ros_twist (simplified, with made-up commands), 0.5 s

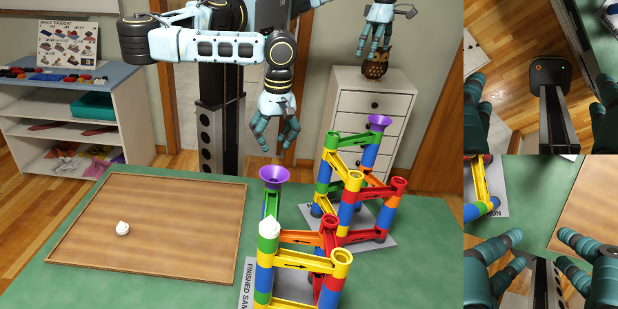R 378 -364 264, 1 1 -100, -63 -78 -1, 34, tips 19 -25 131, 19 25 131, -19 25 131, -19 -25 132. L 423 101 395, 0 0 -100, 0 -100 0, 112, tips 19 66 131, 19 -66 131, -19 -66 131, -19 66 131. Base. Camera 714 -937 661, -53 65 -55, 77 64 1

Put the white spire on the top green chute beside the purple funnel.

right_twist: {linear: {x: -0.143, y: -0.160, z: -0.104}, angular: {x: 0.00, y: 0.00, z: 0.00}}
right_gripper: {position: 0.034}
right_thumb: {thumb_x: 0.000, thumb_y: 0.000, thumb_z: 0.000}
right_index: {index_x: 0.000, index_y: 0.000, index_z: 0.000}
right_middle: {middle_x: 0.000, middle_y: 0.000, middle_z: 0.000}
right_ring: {ring_x: 0.000, ring_y: 0.000, ring_z: 0.000}
left_twist: {linear: {x: 0.000, y: 0.000, z: 0.000}, angular: {x: 0.00, y: 0.00, z: 0.00}}
left_gripper: {position: 0.112}
left_thumb: {thumb_x: 0.000, thumb_y: 0.000, thumb_z: 0.000}
left_index: {index_x: 0.000, index_y: 0.000, index_z: 0.000}
left_middle: {middle_x: 0.000, middle_y: 0.000, middle_z: 0.000}
left_ring: {ring_x: 0.000, ring_y: 0.000, ring_z: 0.000}
cmd_vel: {linear: {x: 0.000, y: 0.000}, angular: {z: 0.000}}
